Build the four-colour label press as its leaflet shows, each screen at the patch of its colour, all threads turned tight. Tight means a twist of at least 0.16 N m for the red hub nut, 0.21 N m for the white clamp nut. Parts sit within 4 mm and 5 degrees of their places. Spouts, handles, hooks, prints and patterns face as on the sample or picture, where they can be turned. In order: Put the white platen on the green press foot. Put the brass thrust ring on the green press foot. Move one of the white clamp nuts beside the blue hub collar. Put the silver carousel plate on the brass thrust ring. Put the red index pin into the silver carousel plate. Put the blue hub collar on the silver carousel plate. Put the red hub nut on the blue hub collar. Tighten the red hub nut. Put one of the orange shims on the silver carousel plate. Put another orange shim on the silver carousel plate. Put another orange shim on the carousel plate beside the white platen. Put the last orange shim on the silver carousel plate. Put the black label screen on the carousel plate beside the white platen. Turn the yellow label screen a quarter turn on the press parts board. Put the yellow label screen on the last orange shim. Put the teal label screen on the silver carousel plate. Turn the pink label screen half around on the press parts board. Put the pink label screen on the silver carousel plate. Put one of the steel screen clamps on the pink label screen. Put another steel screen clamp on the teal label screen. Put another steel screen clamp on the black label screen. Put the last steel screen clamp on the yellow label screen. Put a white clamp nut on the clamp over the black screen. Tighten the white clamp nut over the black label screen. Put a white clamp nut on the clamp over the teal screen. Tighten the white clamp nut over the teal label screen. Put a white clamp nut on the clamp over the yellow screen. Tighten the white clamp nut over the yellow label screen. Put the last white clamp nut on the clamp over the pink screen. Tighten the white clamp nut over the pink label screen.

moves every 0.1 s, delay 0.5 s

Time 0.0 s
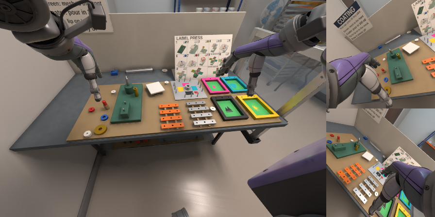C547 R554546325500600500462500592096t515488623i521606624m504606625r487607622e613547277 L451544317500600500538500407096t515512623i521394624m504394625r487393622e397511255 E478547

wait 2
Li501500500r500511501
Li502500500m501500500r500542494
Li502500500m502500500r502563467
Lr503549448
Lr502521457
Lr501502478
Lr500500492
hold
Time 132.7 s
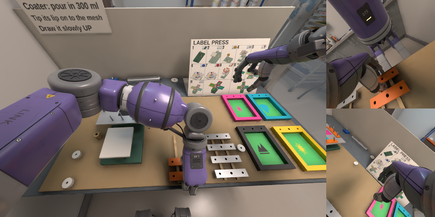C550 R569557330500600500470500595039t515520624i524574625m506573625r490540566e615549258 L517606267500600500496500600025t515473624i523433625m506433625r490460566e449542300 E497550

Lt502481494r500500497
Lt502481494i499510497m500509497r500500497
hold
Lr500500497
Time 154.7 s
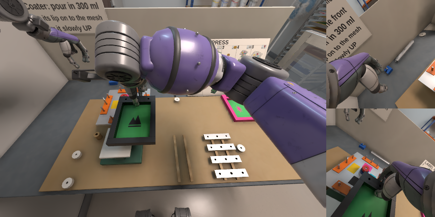C550 R472567319500600498495502600024t516528624i524567625m507567625r490543556e547535305 L407557368499600500478500402038t515480625i524426625m506426626r490459566e390512271 E497550

hold
hold
R501504501499500499500
R501507501
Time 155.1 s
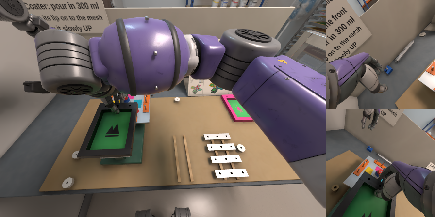C550 R459569312499600498494502600024t516528624i524567625m507567625r490543556e535524305 L407557368500600500478500402038t515480625i524426625m506426626r490459566e390512271 E498550

R500508500499500499500
R500507500
R500507500
R500507500
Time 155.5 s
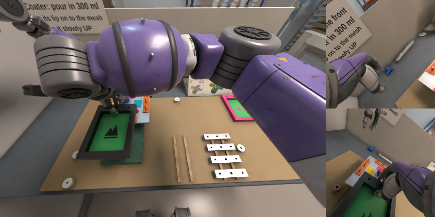C550 R458570312499600497494503600024t516528624i524567625m507567625r490543556e534524305 L407557368500600500478500402038t515480625i524426625m506426626r490459566e390512271 E497550

R500507500
R500506500
R500504500
hold
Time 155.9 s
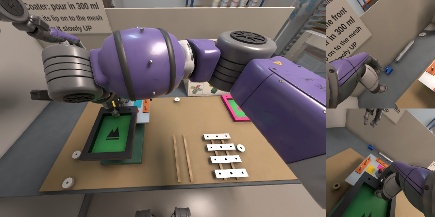C550 R458573312500600496494504600024t516528624i524567625m507567625r490543556e534525305 L407557368500600500478500402038t515480625i524426625m506426626r490459566e390512271 E497550

hold
hold
R500503500
R500507499
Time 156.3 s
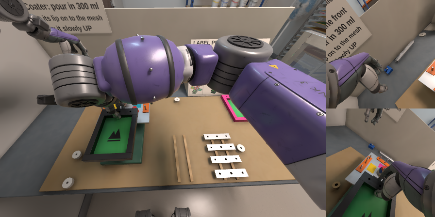C550 R458576312500600496494504600024t516528624i524567625m507567625r490543556e534527305 L407557368500600500478500402038t515480625i524426625m506426626r490459566e390512271 E497550

R500511499
R500512500
R500512500
R500509500
R500505500
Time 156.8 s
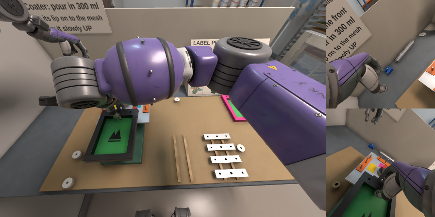C550 R458577312500600496494504600024t516528624i524567625m507567625r490543556e534528305 L407557368500600501478500402038t515480625i524426625m506426626r490459566e390512271 E497550

hold
hold
hold
Rt501515496i499494499m499493498
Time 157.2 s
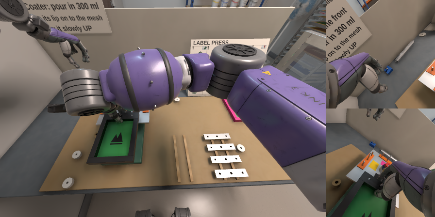C550 R458582312500600496494504600024t516528624i524567625m507567625r490543556e534531304 L407557368500600500478500402038t515480625i524426625m506426626r490459566e390512271 E497550

Rt501500500i500499500m500499500
Rt500499500i500501500m500501500
Rt500499500i500502500m500502500
Rt500499500i500502500m500502500
Rt500498500i500503500m500503500
Rt500497500
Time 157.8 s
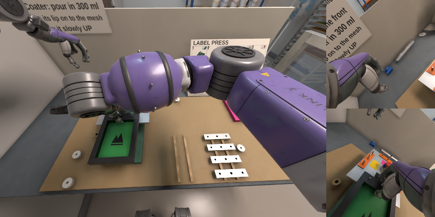C550 R458583312500600496494504600025t516528624i524567625m507567625r490543556e534532304 L407557368500600500478500402038t515480625i524426625m506426626r490459566e390512271 E497550

Rt500497500i500501500m500501500r500499502
Rr500499505
Rt499499500r500497506
R500495500r500498506
R500485500r500499505e501488501
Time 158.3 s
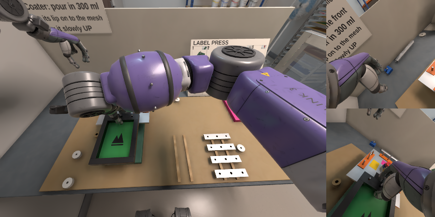C550 R458583312500600496494504600031t516524625i524570625m507570625r490543556e534532304 L407557368500600501478500402038t515480625i524426625m506426626r490459566e390512271 E497550

R504480502t500498500i500502500m500502500
R511484505r500500502
R524491510
R538497515
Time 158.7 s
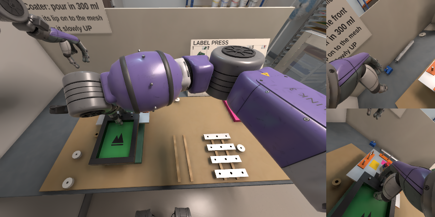C550 R458583312500600496494504600035t516522625i524571625m507571625r490541560e534532304 L407557368500600500478500402038t515480625i524426625m506426626r490459566e390512271 E497550

R548500518e549499500
R552503517e555499497
R553504515e556500493 Le500497500
R556505514501500499500e557502488
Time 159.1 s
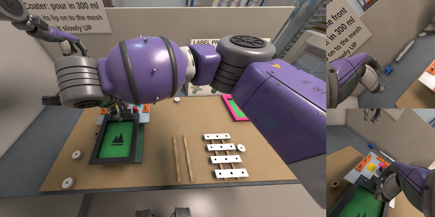C550 R460576313500600496494504600037t515520625i524573625m507573625r490540565e536527305 L407556368500600501478500402038t515480625i524426625m506426626r490459566e390511271 E498550

R555504513e557501483
R556506512e555503479
R556506511e555502474
R557506509e552503470
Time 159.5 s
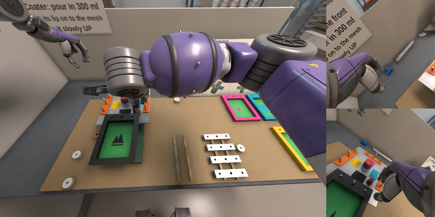C550 R478576320500600496494504600038t515520625i524573625m507573625r490540566e555527305 L407557368500600501478501402038t515480625i524426625m506426626r490459566e390512271 E497550

R555505507e549503466
R556507506e547501462
R557506505
R556507503500501500500
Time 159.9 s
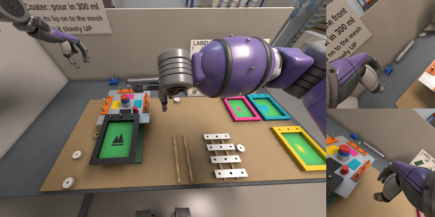C550 R502578325501600498494502600038t515520625i524573625m507573625r490540566e579528299 L407557368500600501478501402038t515480625i524426625m506426626r490459566e390511271 E497550

R556507502
R555508501
R557508500
R557507499501500500500
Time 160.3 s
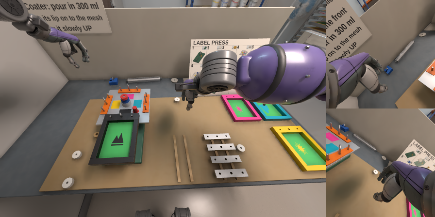C550 R526581329501600498494502600038t515520625i524573625m507573625r490540566e600529284 L407557368500600501478500402038t515480625i524426625m506426626r490459566e390511271 E498550

R556507497
R556508496
R555508495
R555508494
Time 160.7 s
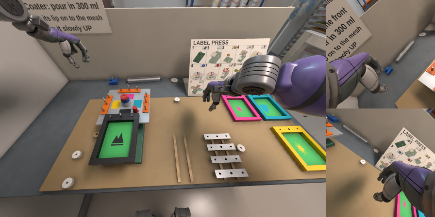C550 R549584330500600498495502600038t515520625i524573625m507573625r490540566e615530265 L407557368500600500478500402038t515480625i524426625m506426626r490459566e390511271 E497550

R557508492
R556508490
R554508489
R554509488e501500477 Le500499500
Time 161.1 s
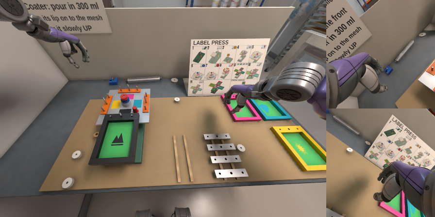C550 R573587329500600499494501600038t515520625i524573625m507573625r490540566e622529247 L407557368500600501478500402038t515480625i524426625m506426626r490459566e390511271 E497550

R554509487501501500500
R555509485
R553510483
R551510482
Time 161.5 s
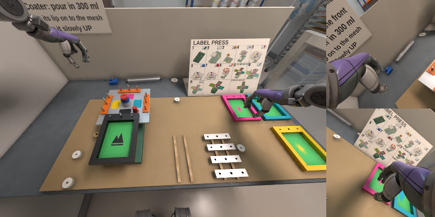C550 R597590326500600499495501600038t515520625i524573625m507573625r490540566e625527233 L407557368500600501478500402038t515480625i524426625m506426626r490459566e390511271 E497550

R542509484
R531508487
R519506492
R507503497
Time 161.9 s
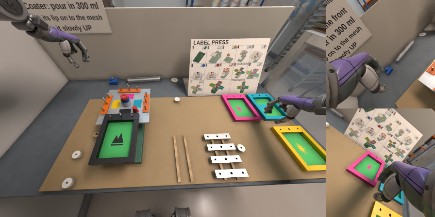C550 R620594320500600500496500600038t515520625i524573625m507573625r490540566e625527224 L407556368500600501478500402038t515480625i524426625m506426626r490459566e391510271 E497550

hold
hold
hold
R500507500
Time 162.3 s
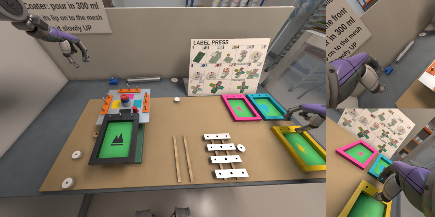C550 R638598313500600499496500600038t515520625i524573625m507573625r490540566e625526221 L407556368500600501478500402038t515480625i524426625m506426626r490459566e391510271 E497550

R499514500
R499516500
R500513500t500504500i500498500m499497500
R500511500t500509500i500493500m499492500
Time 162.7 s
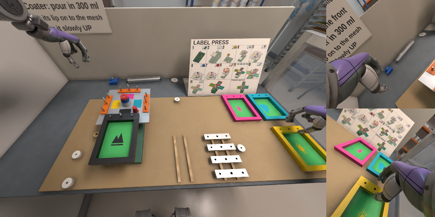C550 R640598313500600500496500600038t515520625i524573625m507573625r490540566e625526221 L407556368500600500478500402038t515480625i524426625m506426626r490459566e391510271 E497550

R499509500t500505500i500494501m500495500
R500505500t500508498i499497500m500497499r500500499
Rt502519495i498493498m500493497r500500498
Rt503528490i498488496m499487495r500500497
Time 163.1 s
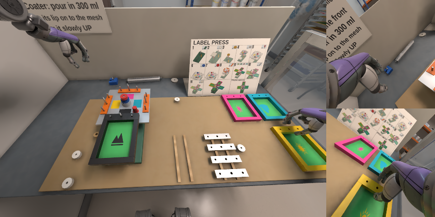C550 R639603313500600499496501600038t515520625i524573625m507573625r490540566e625527223 L407556368500600500478500402038t515480625i524426625m506426626r490459566e391510271 E497550

Rt503527490i499487496r500500497
Rt503527490i499486496m500485495r500500497
Rr500500497
R500500500r500500497
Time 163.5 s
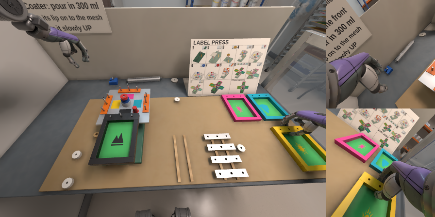C550 R639606313500600499496501600028t515526624i524568626m506568625r490540565e625527224 L407556368500600501478500402038t515480625i524426625m506426626r490459566e391510271 E497550

Rt502527490r500501497
hold
hold
R500489500r500501498e500501494
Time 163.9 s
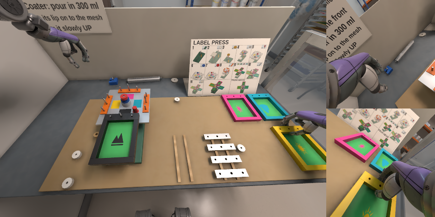C550 R639606313500600499496501600024t515529624i524568625m506568625r490540562e625527224 L407556368500600501478500402038t515480625i524426625m506426626r490459566e391510271 E497550

R498479501500501500500e500500490
R491477503500506500500
R482481505500512500500r500502499
R471488507499517500500
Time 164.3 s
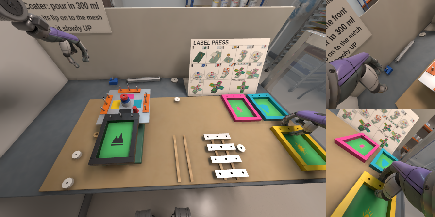C550 R639606313500600500496500600024t516528624i524568625m507567625r490541558e625527224 L407556368500600501478500402038t515480625i524426625m506426626r490459566e391510271 E497550

R464490510499520500500
R458492512499523500500
R455494513499527500500
R450495515500530500500
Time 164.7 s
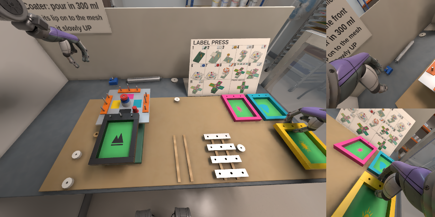C550 R638600313500600500499500600024t515528624i524567625m507567625r490542556e625527221 L407556368500600501478501402038t515480625i524426625m506426626r490459566e390510271 E497550

R447496516500533500500
R446497516499535501500
R444499515499536501500e485510572
R443501515499536500500e477508576
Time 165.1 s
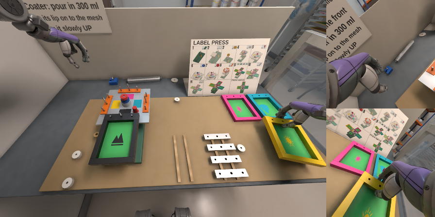C550 R624596316500600498526502596024t515528624i524567625m507567625r490544555e625526222 L407557368499600500478500402038t515480625i524426625m506426626r490459566e391510271 E498550

R444503515499535500500e467508577
R445507514499533501500
R450510513499529501500
R457512511499524501500
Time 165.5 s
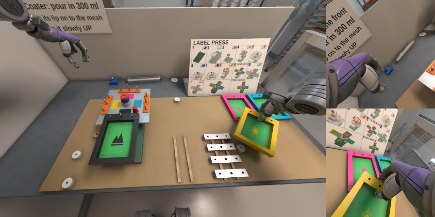C550 R602594323499600498566502575024t515528624i524567625m507567625r490544555e624529240 L407557368499600501478500402038t515480625i524426625m506426626r490459566e391510271 E497550

R471514507499518501500
R485513503499511501500
R495508501500505501500
hold
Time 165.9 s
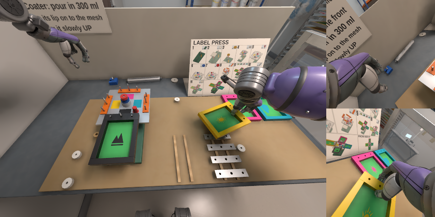C550 R579595329497600499594503534024t515528624i524567625m507567625r490544555e611533271 L407557368499600500478500402038t515480625i524426625m506426626r490459566e391510271 E498550

hold
R499505500499501499500
R499510500498502499500
R499512500498501499500
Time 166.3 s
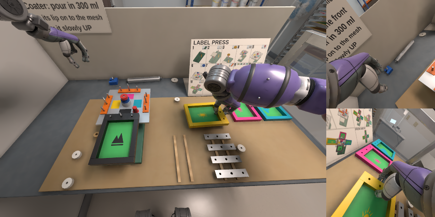C550 R566601332496600498600504507024t515528624i524567625m507567625r490544555e599539284 L407557368499600500478500402038t515480625i524426625m506426626r490459566e391510271 E498550

R500509499
R500505499
hold
hold
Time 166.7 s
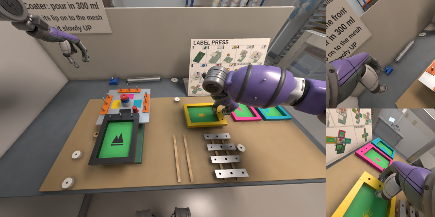C550 R565602332497600498600503505024t515528624i524567625m507567625r490544555e598540285 L407556368500600501478500402038t515480625i524426625m506426626r490459566e391510271 E497550

Rt503521493i499490497m498489496
Rt501507498i500497499m499496499
Rt500499500i500501500m501500500
Rt500499500i500501500m501501500
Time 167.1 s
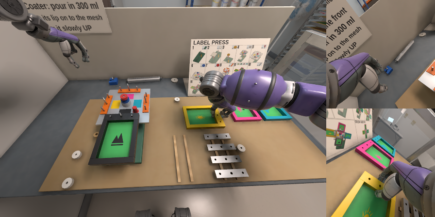C550 R565606332498600497600502504024t515528624i524567625m507567625r490544555e596542286 L407556368500600500478500402038t515480625i524426625m506426626r490459566e391510271 E497550

Rt500499500i500502500m501502500
Rt500499500i500502500m500503500
Rt500495500i500505500m500505500r500499502
Ri500503500m499503500r500499505
Rr500499505
Rt500499500i499500500r500499505
R500499500r500499505
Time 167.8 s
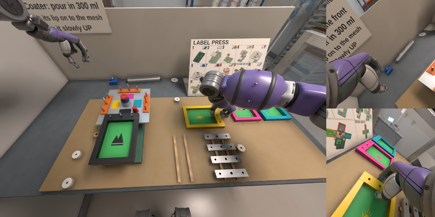C550 R565606332497600497600503504029t515525624i524569625m507569625r490544555e597542286 L407556368500600501478500402038t515480625i524426625m506426626r490459566e391510271 E497550

R500491500r500499504e501492501
R500483501500498500500t500499500i500501500m500501500r500499503e502485501
R500484501500488500500e506486497
R500491500500477500500e512489491
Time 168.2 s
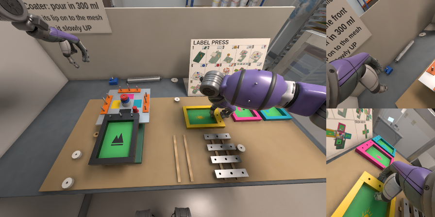C550 R565606332497600497600503504037t515521624i524573625m507573625r490542560e597542286 L407556368500600500478500402038t515480625i524426625m506426626r490459566e391510271 E497550

R500495499500469500500e515492487
R500495500501466500500e517491484
R500496500501466500500
R500496500501466500500
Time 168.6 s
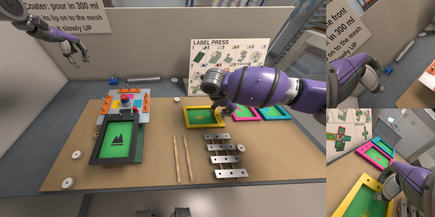C550 R565603332498600497600503505038t515521624i523573625m506573625r490541565e597539286 L407557368500600501478500402038t515480625i524426625m506426626r490459566e391510271 E497550

R500497499500465500500
R500497500500465500500
R500497500500465501500
R500497500501465501500e517493472
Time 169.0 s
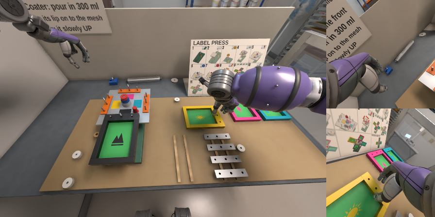C550 R565600332499600496590502544039t515520624i524574625m507574625r490541566e603535281 L407557368500600500478500402038t515480625i524426625m506426626r490459566e391511271 E497550

R501497500501465501500
R501497499500466501500
R501497499500465501500
R500497500500465501500
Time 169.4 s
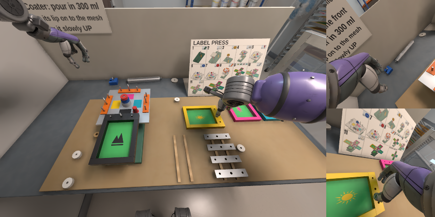C550 R565599332501600497557502582039t515520624i524574625m507574625r490541566e611533271 L407557368500600501478500402038t515480625i524426625m506426626r490459566e391510271 E497550

R500498500500465500500
R500498500500464500500
R501500500500465501500
R501501500500465501500
